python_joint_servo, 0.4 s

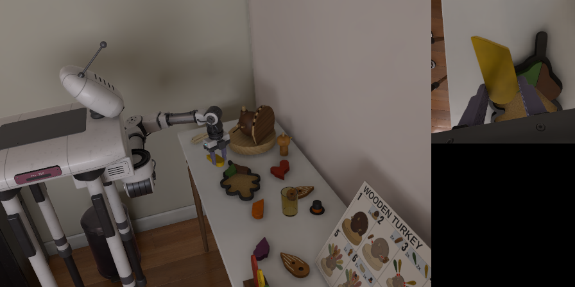R joints -91 95 78 120 -101 -98 39, 591 208 88, 0 0 -100, 93 35 0, 44. Torso joints 610. Base. Camera 324 -1350 1144, 14 84 -52, 96 -24 -12
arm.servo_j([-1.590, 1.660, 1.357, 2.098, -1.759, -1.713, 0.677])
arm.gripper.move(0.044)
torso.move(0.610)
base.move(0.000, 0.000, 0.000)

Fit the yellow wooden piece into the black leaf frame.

arm.servo_j([-1.530, 1.661, 1.353, 2.138, -1.769, -1.704, 1.177])
arm.gripper.move(0.034)
